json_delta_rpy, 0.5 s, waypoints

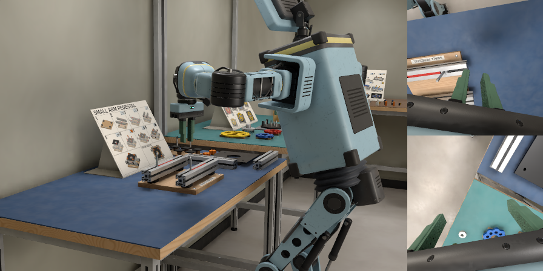R 299 -426 214, 0 0 -100, 68 74 0, 110. L 298 415 213, 0 0 -100, 23 97 0, 22. Base. Camera -670 1813 525, 53 -83 -17, -84 -54 1

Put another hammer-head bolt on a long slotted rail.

{"right": {"position": {"x": 3.7, "y": -0.1, "z": -1.2}, "rotation": {"roll": 0.0, "pitch": 0.3, "yaw": 0.0}}, "left": {"position": {"x": 3.6, "y": -0.7, "z": -1.2}, "rotation": {"roll": 0.0, "pitch": 0.2, "yaw": 0.0}}, "base": {"forward": 96.0, "left": -6.0, "turn_left": 14.1}}
